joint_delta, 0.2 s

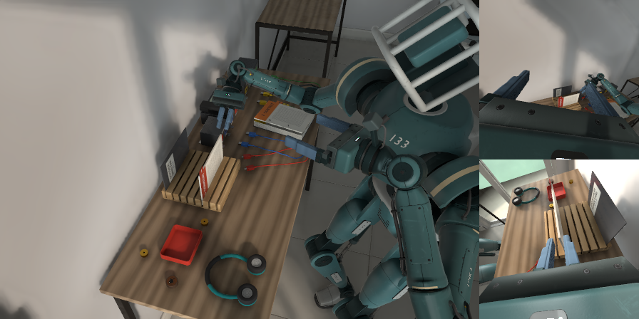R joints 6 45 29 87 -88 96 -66, 434 -440 175, 45 68 -58, 83 -55 -1, 18. L joints 75 50 -27 138 -104 58 26, 366 66 557, 57 -82 -7, -82 -55 -17, 110. Torso joints 412. Base. Camera 664 637 1112, -18 -68 -71, -96 28 -2

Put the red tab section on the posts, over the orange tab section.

R505482475508482475498496 B500500500
